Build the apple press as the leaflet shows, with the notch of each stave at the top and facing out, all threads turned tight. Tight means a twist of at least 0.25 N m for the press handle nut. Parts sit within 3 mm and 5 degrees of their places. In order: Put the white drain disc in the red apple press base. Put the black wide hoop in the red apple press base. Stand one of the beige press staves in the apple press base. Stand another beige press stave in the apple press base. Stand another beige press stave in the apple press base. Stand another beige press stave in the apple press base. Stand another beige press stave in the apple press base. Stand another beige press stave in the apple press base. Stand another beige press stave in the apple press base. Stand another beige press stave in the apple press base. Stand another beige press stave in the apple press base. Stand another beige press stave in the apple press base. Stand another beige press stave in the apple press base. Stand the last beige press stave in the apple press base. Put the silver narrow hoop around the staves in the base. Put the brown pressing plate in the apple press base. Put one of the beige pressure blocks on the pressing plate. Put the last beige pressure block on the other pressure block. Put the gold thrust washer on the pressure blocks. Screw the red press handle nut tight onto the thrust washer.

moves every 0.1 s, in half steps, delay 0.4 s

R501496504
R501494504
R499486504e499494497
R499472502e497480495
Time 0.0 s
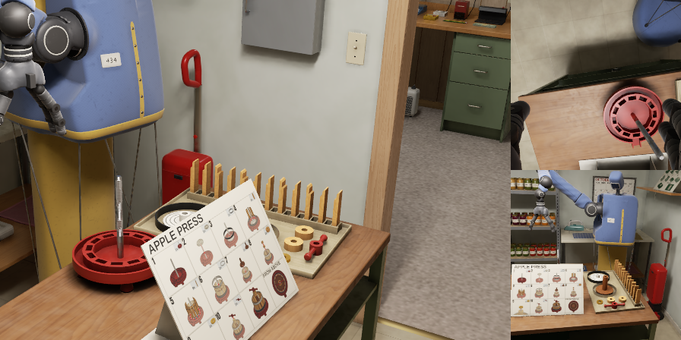C521 R372635650500600500564500577152t500408677i515590678m485590678e277525699

R501460503e497466495
R501452504e499460496
R501442504e498456499
R499438504e497454501
R499446504e498458499
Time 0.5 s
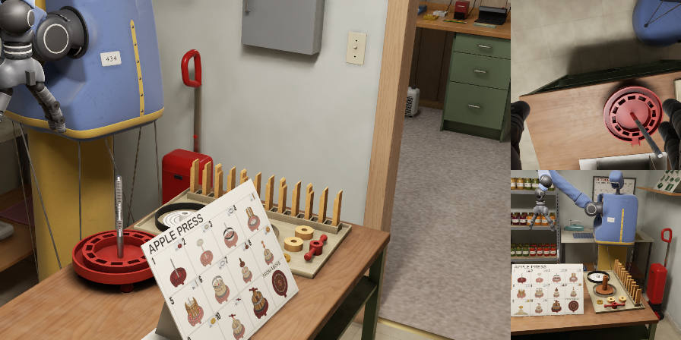C521 R372633649500600501564500577152t500408677i515590678m485590678e277522699

R499454504e499462497
R501458503e499464496
R501456503e499462496
R501454504e499462496
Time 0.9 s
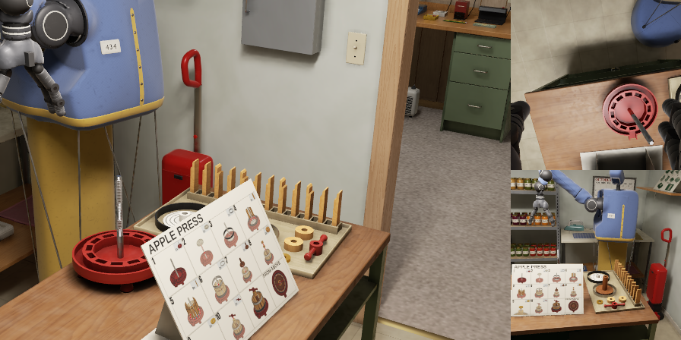C521 R372622650500600501564500577152t500408677i515590678m485590678e277512700

R501456504e497464495
R501456504e497464495
R499454504e499462497
R499454504e499462497
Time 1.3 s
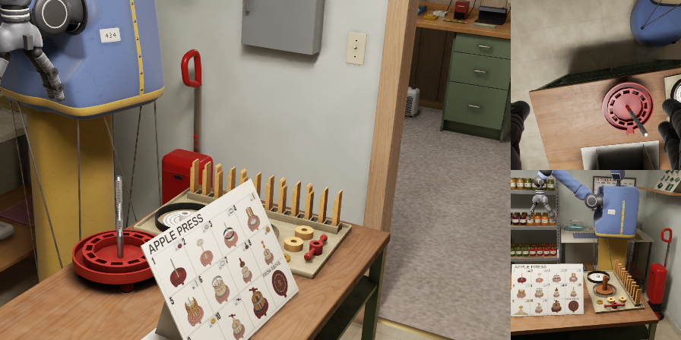C521 R372613649500600501564500577152t500408677i515590678m485590678e277503700

R501456504e497464495
R501454504e497462495
R499454502e497462495
R499456502e497464495
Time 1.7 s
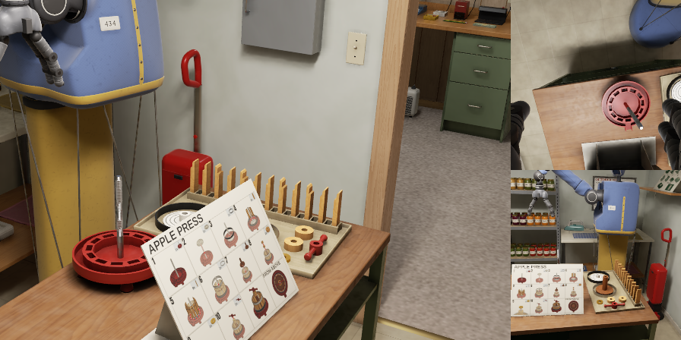C521 R372604650500600501564500577152t500408677i515590678m485590678e277494700

R501464504e499468491
R501476504e499478491
hold
hold
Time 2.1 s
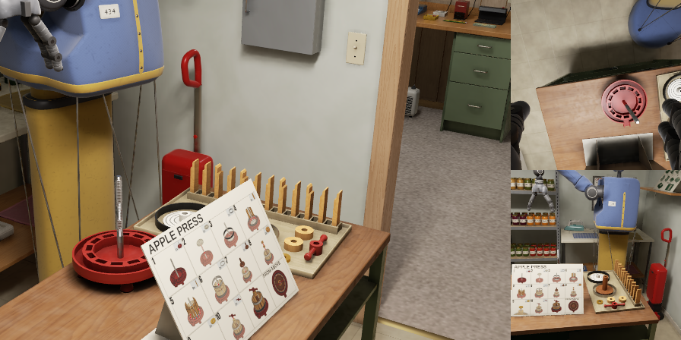C521 R372595650500600501564500577152t500408677i515590678m485590678e277485700

hold
hold
hold
hold
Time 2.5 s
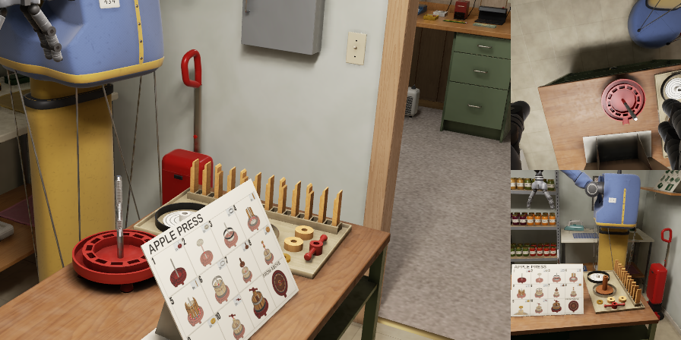C521 R372590649500600501564500577152t500408677i515590678m485590678e277479699

hold
R499496504
R497498501
R497498501499498497500
R496500499
R494500498501498496500
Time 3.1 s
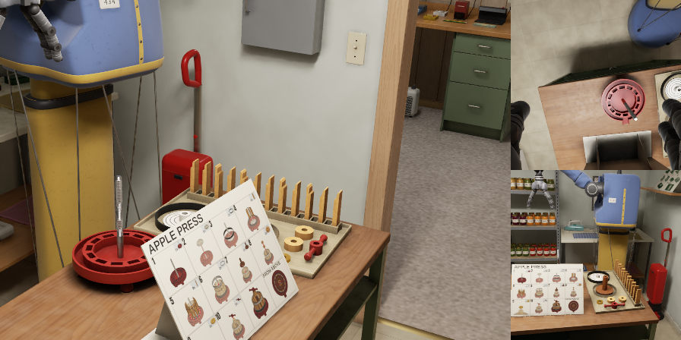C521 R372590649500600501564500577152t500408677i515590678m485590678e277480699

R495500496501498496500
R495502496499498496500
R494502494499498496500
R492504493500496494500e477530492
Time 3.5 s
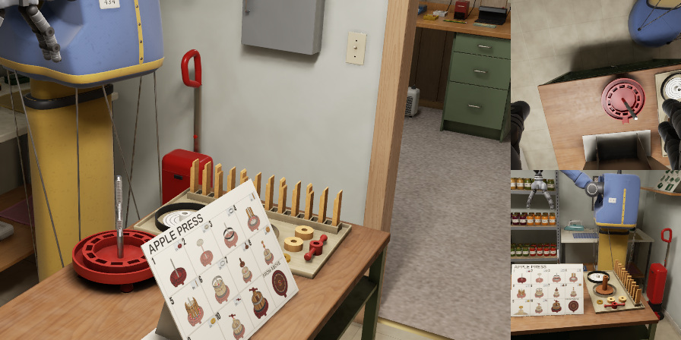C521 R372591649501600500563499578152t500408677i515590678m485590678e276481699

R492504493500496494500e475534492
R492506491500496494500e475534492
R493508489500496494500e477534492
R495510490500496494500e477534492
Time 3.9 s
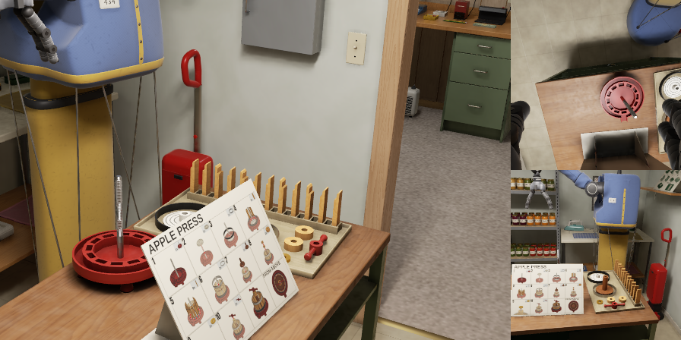C521 R371592647504600501562497579152t500408677i515590678m485590678e272484699

R494512492501494492500e475540492
R493510489499494491500e473542493
R494512487499494491500e473546491
R496516488499492491500e476546490
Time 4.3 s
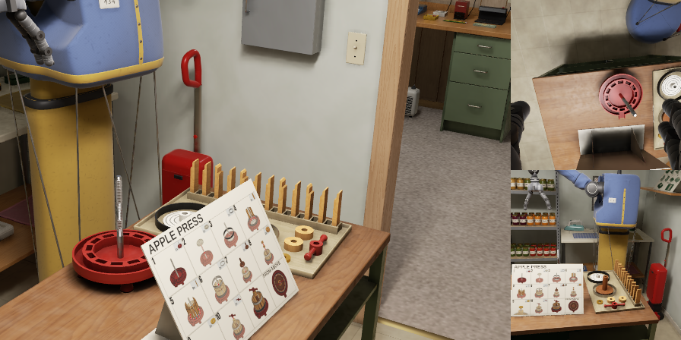C521 R369594644509600502559493581152t500408677i515590678m485590678e268490698

R498518487499492491500e477550488
R498518487499492491500e477552488
R502520488499492489500e477554488
R504522489499490489500e479556487
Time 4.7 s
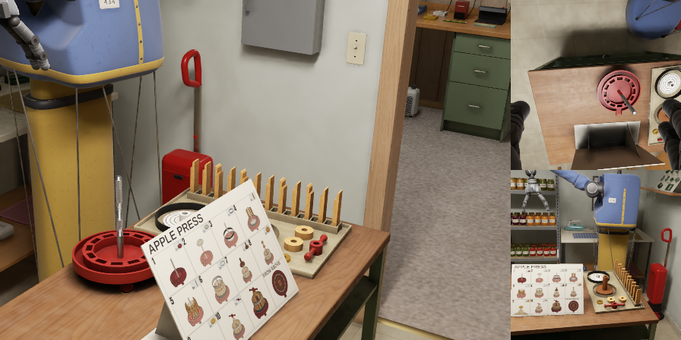C521 R368597641515599503554489583152t500408677i515590678m485590678e262497697

R506524487499490489500e482558485
R509526486499490489500e484560484
R511526487498488489500e487562483
R515528488498486489500e489562484
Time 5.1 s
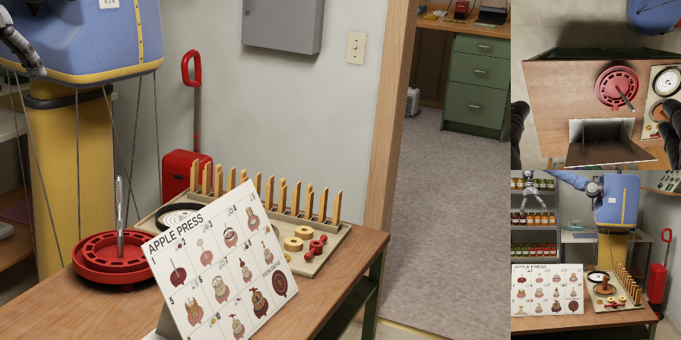C521 R368602638523597504548485587152t500408677i515590678m485590678e257507695

R519528487498486489500e491562482
R523530489498486489500e496564480
R527530488496486488500e498562480
R531532489496486488500e503566478
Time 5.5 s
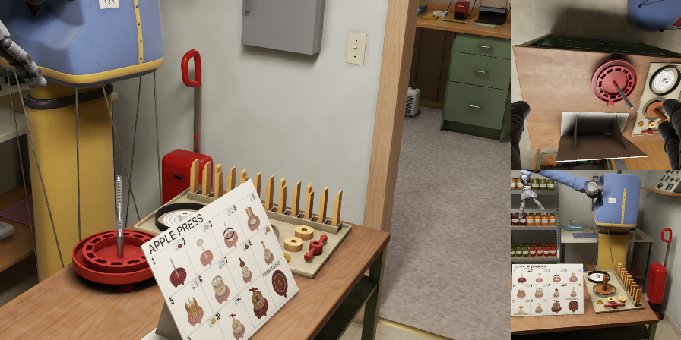C521 R371608634530595506539482590152t500408677i515590678m485590678e254519691

R535530491496484488500e508566475
R541530493496482488500e513562475
R547530493495482490500e518558472
R551528494493482489500e520560473
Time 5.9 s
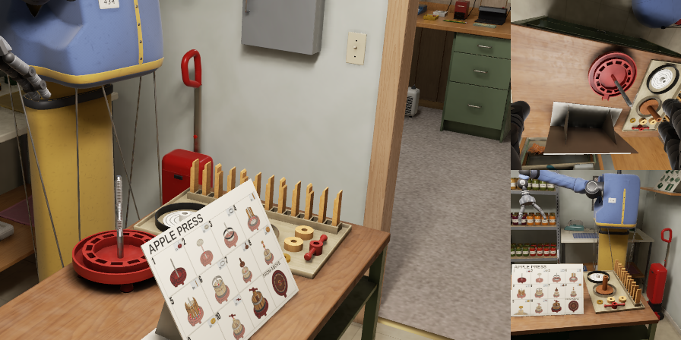C521 R376615631537592508528481594152t500408677i515590678m485590678e253533687

R554528495493482489500e527558471
R558524496493482489500e527554471
R562524498493480489500e530552468
R566522499491478489500e536550470
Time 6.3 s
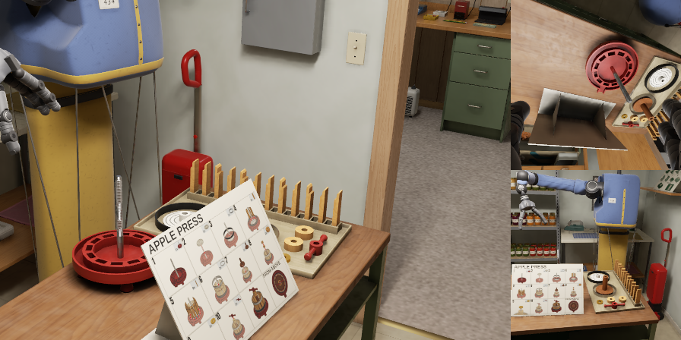C521 R385622629544589510514482597152t500408677i515590678m485590678e256546682

R570520500489478488500e540546469
R573518502489478490500
R577514503489478490500
R580512506489478490500e551534467
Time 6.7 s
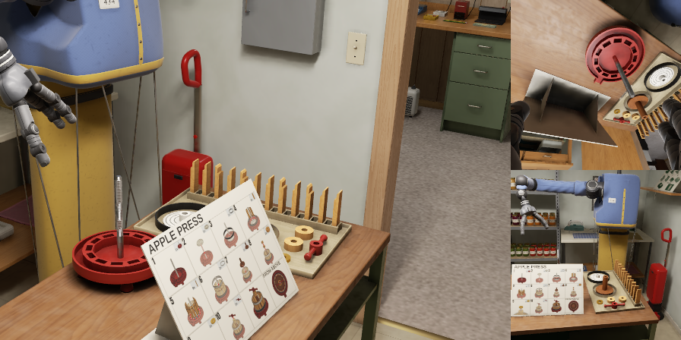C521 R396627627548587513500485599152t500408677i515590678m485590678e262558675

R582508507489478490500e553516467
R592504510487474489500e563512464
R607504513482470490500e580522457
R614500513482468490500e586520457
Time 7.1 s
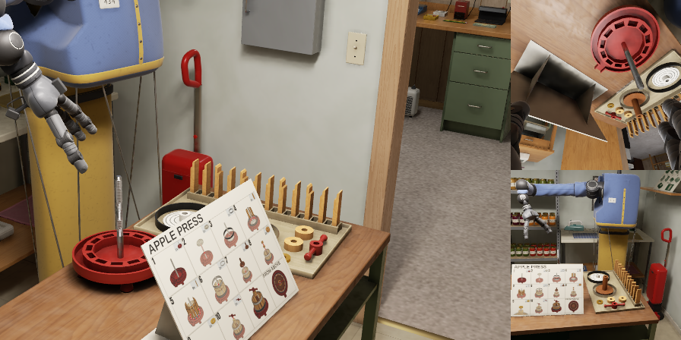C521 R413632627553583515481494598152t500408677i515590678m485590678e272569669

R603498514484472492500e580514464
R586496514484474492500e563510475
R580494519483474494500e568506474
R578496518482474496500e569504477
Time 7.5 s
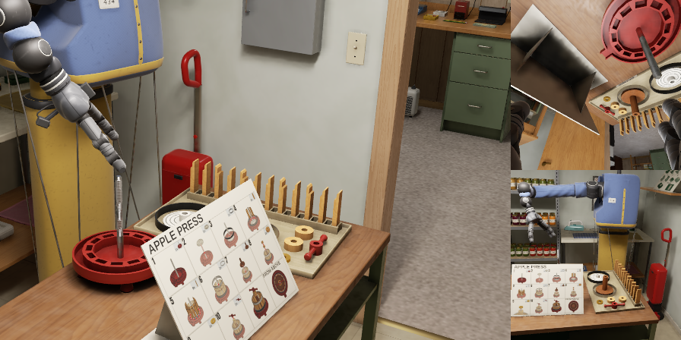C521 R431634629555582517464504593152t500408677i515590678m485590678e283573662

R580496519480474496500e572496476
R578498520480472497500e570492479
R571500520480472497500e568488481
R567502520481470500500e572482482
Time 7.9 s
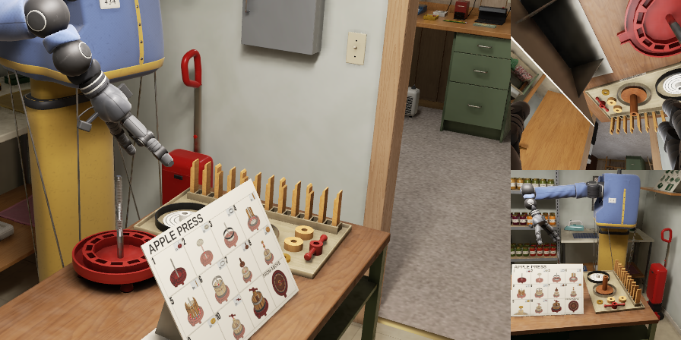C521 R449634631555581519447516583152t500408677i515590678m485590678e299575656

R561502520481470500500e569478483
R559500520478470501500e565472488
R554502516478472501500e563472489
R550502515478472503500e564472492
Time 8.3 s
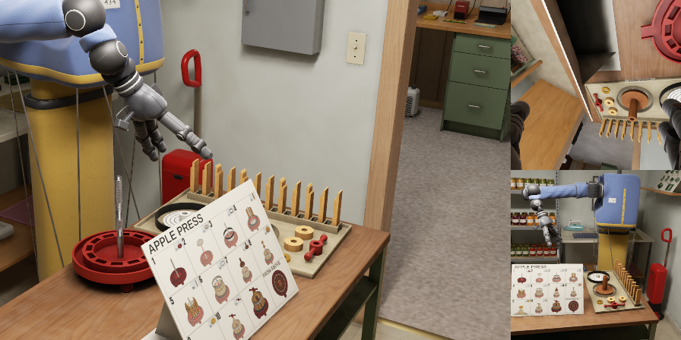C521 R465635634552583519432528568152t500408677i515590678m485590678e314573651

R544504513478470503500e561472493
R541502510477470505500e561464493
R538500506477472505500e558460496
R533500507479472506500e556466498
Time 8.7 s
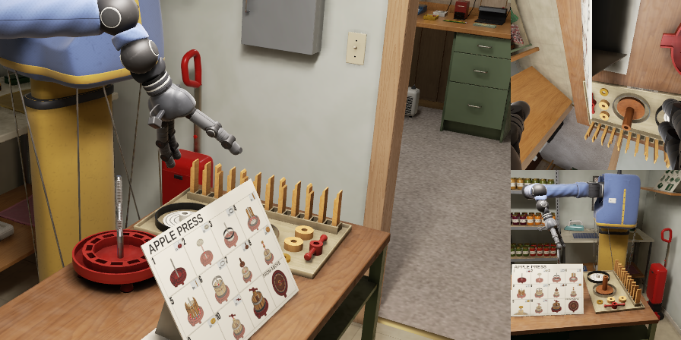C521 R477636637548586518419535546152t500408677i515590678m485590678e328567648

R528498503479472506500e552460501
R524498498478474508500e550458502
R520496496478474508500e547460503
R519494494478476508500e545460505
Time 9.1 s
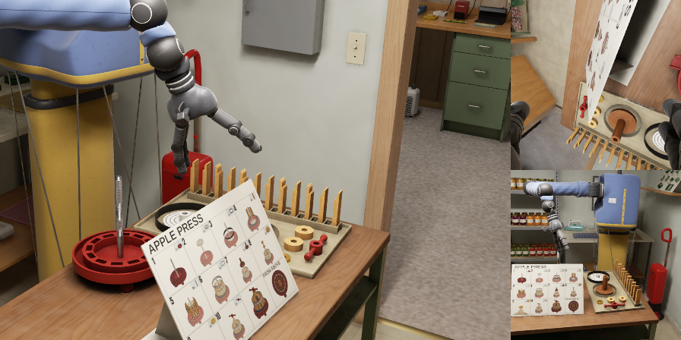C521 R485637638541590514410538522152t500408677i515590678m485590678e341560647

R516496491480476508500e542462506
R512494489480476508500e546464507
R509490486480478508500e537460508
R507488485480480508500e541460510
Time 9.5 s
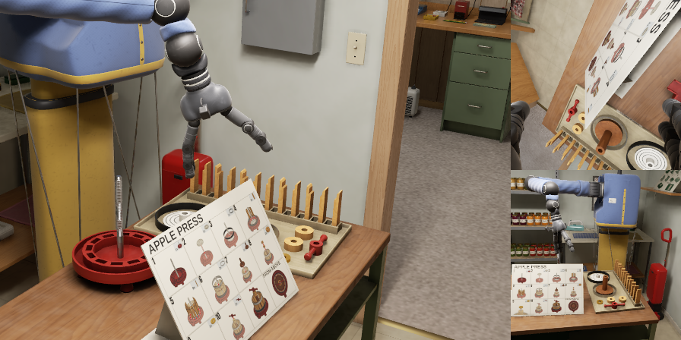C521 R490637637535593508406535498152t500408677i515590678m485590678e351551647

R505486485482480509500e537464510
R505484485482480509500e537468510
R504484482485482508500e532468511
R502482482485484508500e532468511
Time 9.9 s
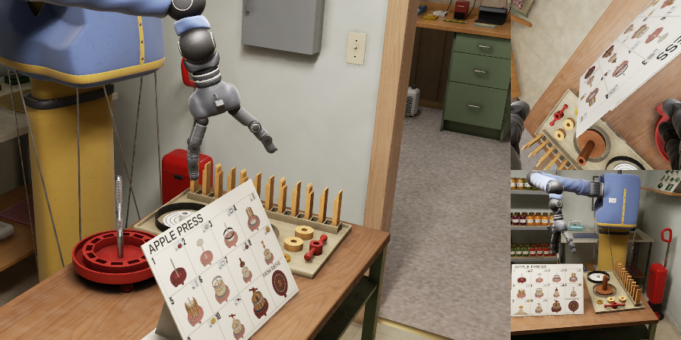C521 R492637633529596500407528478152t500408677i515590678m485590678e359542649

R500482481485486508500e528468511
R501482484487486508500e526472511
R499482485487486506500e524474510
R499480485487488506500e522478510
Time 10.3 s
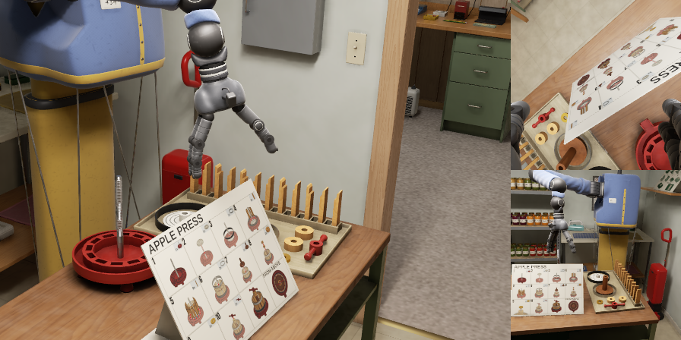C521 R493634629524597493410520462152t500408677i515590678m485590678e365534651

R498482487489490507500e520482509
R498482487490492505500e520482509
R498484487492492506500e516484508
R497486491492492506500e516488508
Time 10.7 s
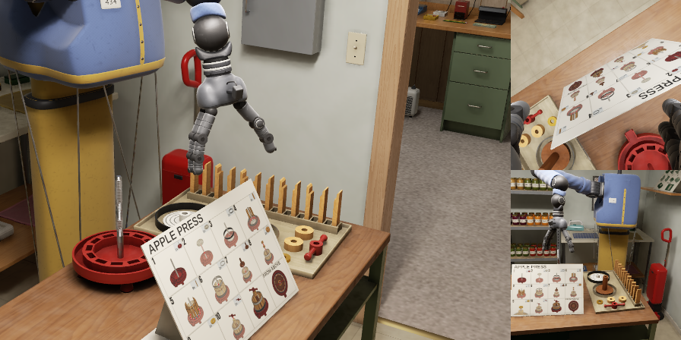C521 R493631624520597486413511451152t500408677i515590678m485590678e370527653

R499486491492494504500e515492505
R497488495495496503500e511494504
R497488495497496503500
hold
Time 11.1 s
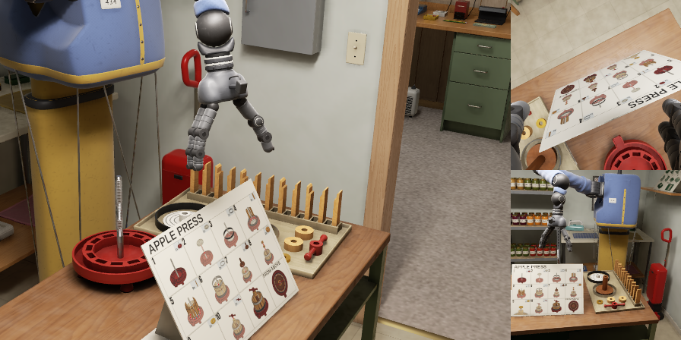C521 R493629621517597482416505446152t500408677i515590678m485590678e372522655

R500494500497498501500
hold
hold
hold
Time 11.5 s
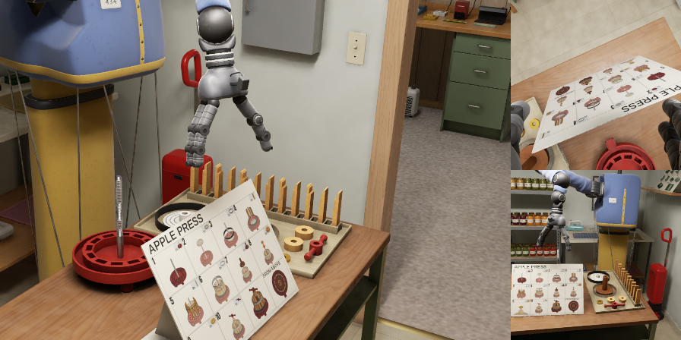C521 R492627618516597479418501442152t500408677i515590678m485590678e374519657

hold
hold
R499492508
hold
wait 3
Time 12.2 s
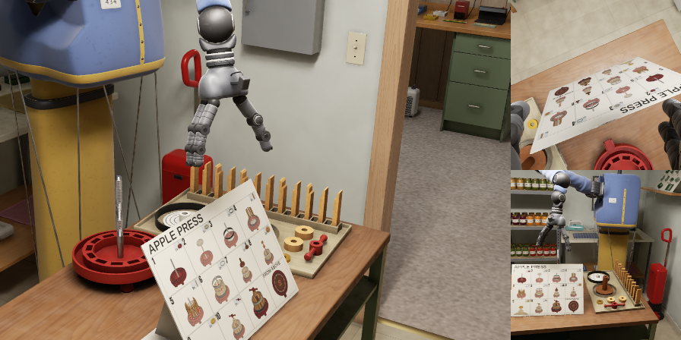C521 R492627618515596478419500442152t500408677i515590678m485590678e374519657

Rt500497498i500504498m500504498
Rt500488493i500512494m500512494
Rt500480486i500521487m500521487
Rt500477483i500523485m500523485
Rt500484487i500517488m500517488
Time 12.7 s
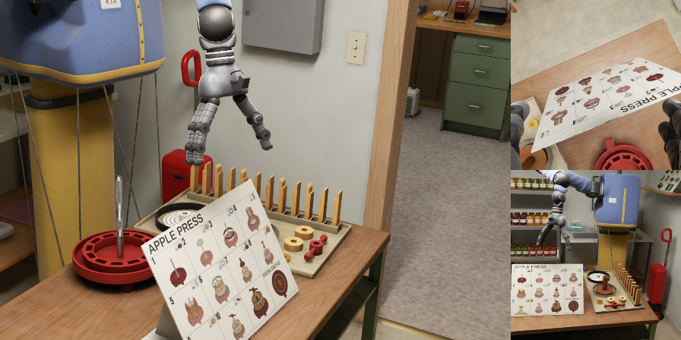C521 R492626619515596478419500442152t500408677i515590678m485590678e374518657

Ri500509493m500509493
hold
hold
R496508520502498501500t500505504i500498501m500498501
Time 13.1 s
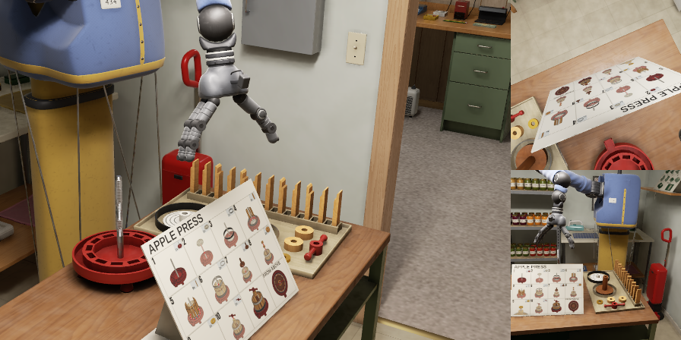C521 R492626619515596478419500442152t500386661i515613665m485613665e374518657

R490520537503496503500t500513511i500488507m500488507
R485532552503494505500t500513511i500487508m500487508
R483536557504492506500t500513510i500489508m500489508
R481540561506492506500t500513509i500488509m500488509
R481540561506492506500t500513508i500488508m500488508
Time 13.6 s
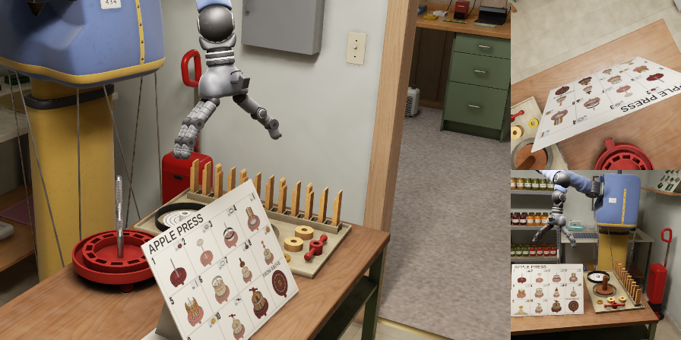C521 R492627620515597479419500442152t500382658i515618661m485618661e374519657

R481540561506490506500t500512506i500486508m500486508e505514497
R483538562506490506500t500511503i500486505m500486505
R483538564508490507500i500488503m500488503
R483538562508490507500i500489501m500489501
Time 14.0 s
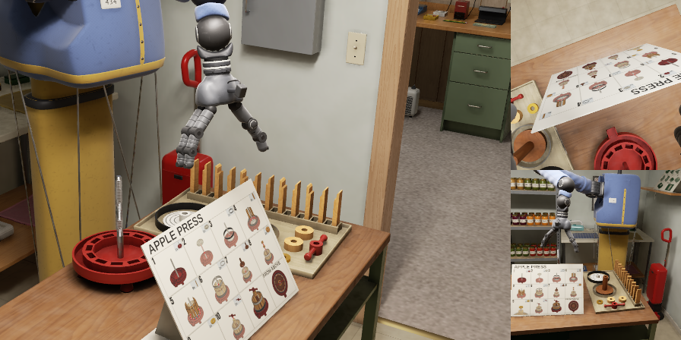C521 R488635631513598482422499438152t500399671i515603670m485603670e373521656

R482540559508490509500i500489500m500489500
R483540562508490509500t500505499i500490499m500490499
R483538562506490508500t500510499i500490499m500490499
R483538562506488508500t500510500i500489500m500489500
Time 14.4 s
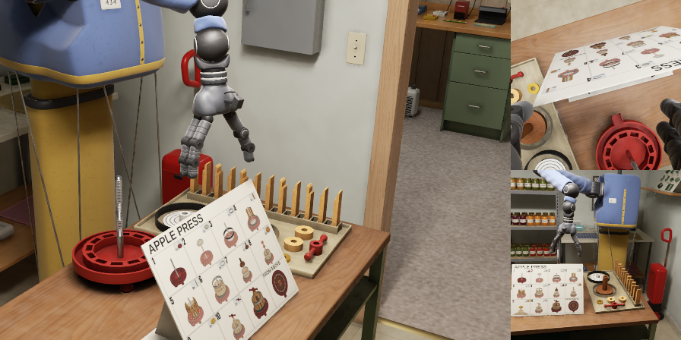C521 R485644643509599487426498432150t500413677i515586679m485586679e373523655

R481540561508488509500t500509500i500488500m500488500
R483540562507488511500t500508500i500488500m500488500e529518501
R483538562507488511500t500509500i500488500m500489500e532512505
R483540562505488510500t500509500i500488500m500488500
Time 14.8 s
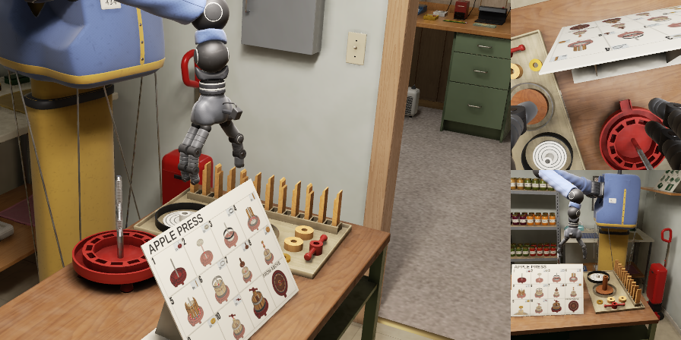C521 R481652655504600493432497427129t500420677i515572678m485572678e376527655

R481540561505490510500t500509500i500488500m500488500
R483540562505490510500t500510500i500488500m500488500
R483540562505488510500t500510500i500488500m500488500
R482540559505488510500t500510500i500488500m500488500
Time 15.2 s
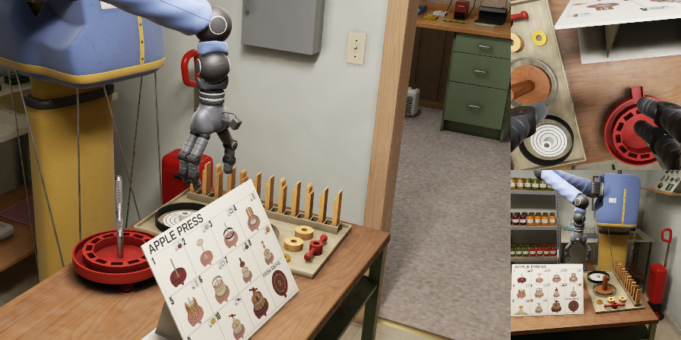C521 R477661668498600497439496421103t500431677i515557678m485557678e382529655

R483538562505488510500t500510500i500489500m500488500
R483540562505490510500t500511500i500495500m500495500
R483540562505490510500t500512500i500496500m500496500
R484540560505490510500t500512500
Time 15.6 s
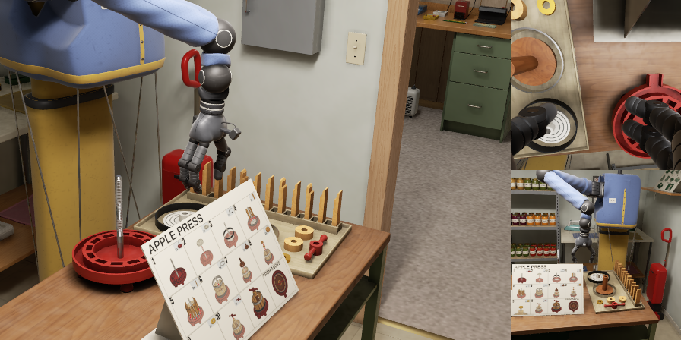C521 R473670680491600500445495416077t500443677i515542678m485543678e388534656

R483540562505488510500t500501500e544526513
R483540562503488509500t500508498i500492498m500492498e547524516
R483538564503490509500t500504500i500499500m500499500
R481540563503490509500t500505500i500501500m500501500
